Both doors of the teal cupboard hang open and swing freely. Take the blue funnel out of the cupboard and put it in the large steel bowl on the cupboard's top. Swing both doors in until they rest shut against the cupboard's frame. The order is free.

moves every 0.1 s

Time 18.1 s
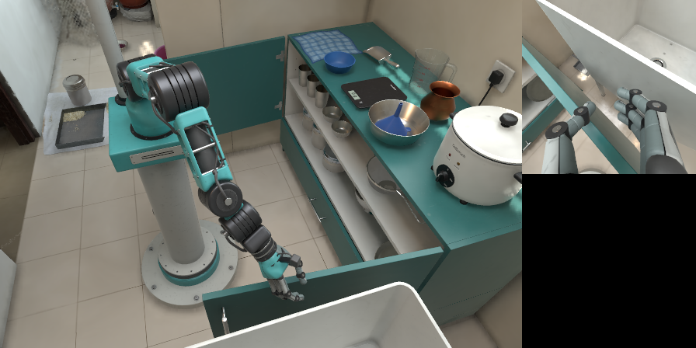C547 R518702344558574466448500414023t500475622i519517624m500513623r481516623

R498503494t500505500i500494500m500495500r500494500
Rt500505500i500494500m500495500r500494500
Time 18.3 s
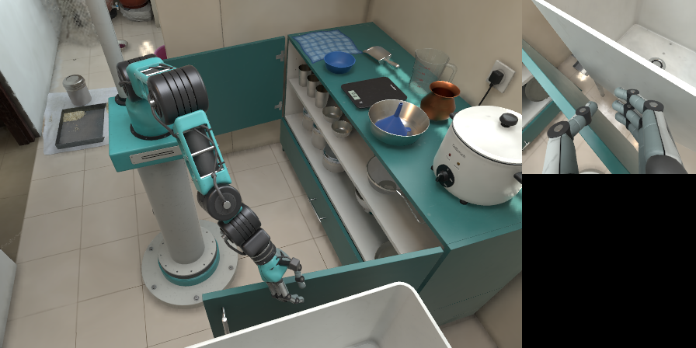C547 R517702343558574466448500414017t500478622i519514624m500510623r481513623

R500500500500501500500t500505500i500494500m500495500r500494500
Rt500505500i500494500m500495500r500494500
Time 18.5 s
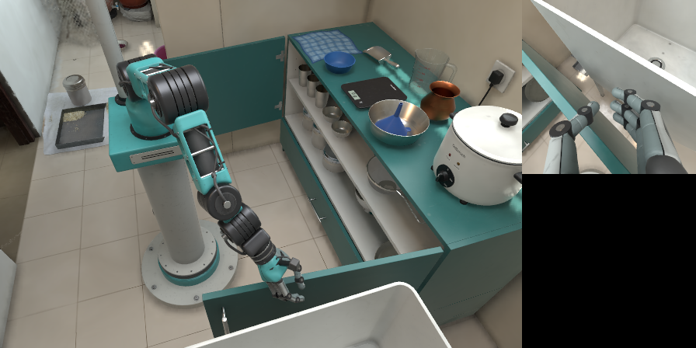C547 R517703343557574465448500415012t500480622i519510624m500507623r481510624

Rt500505500i500494500m500495500r500494500
Rt500505500i500494500r500494500
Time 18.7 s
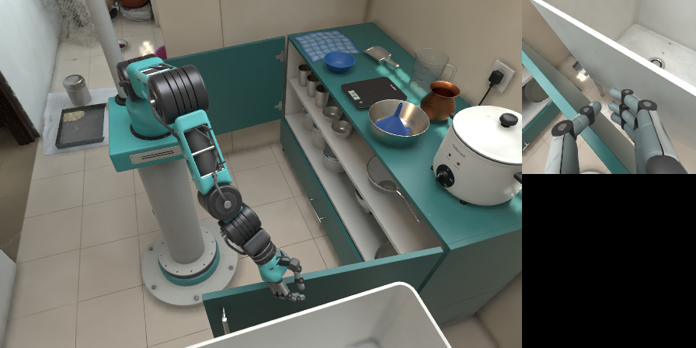C547 R517703343557574465448500415007t500483622i519507624m500505623r481507624

Rt500505500i500495500
Rt500505500
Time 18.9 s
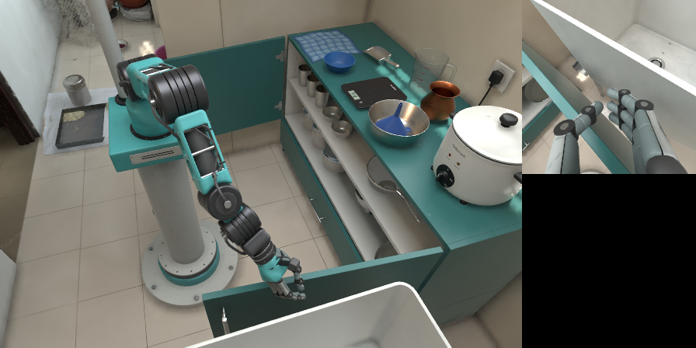C547 R517703343557574465448500415003t500485622i519504624m500503623r481504624

R501508498t500505500
R501518497t500505500
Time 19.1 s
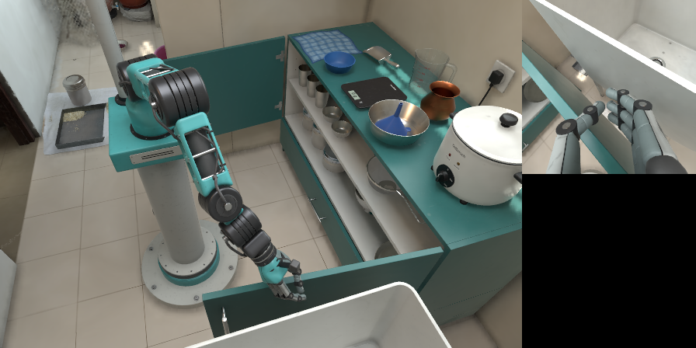C547 R518705342557574465448500415000t500488622i519503624m500503623r481503624

R499525499t500505500
R498527503t500505500
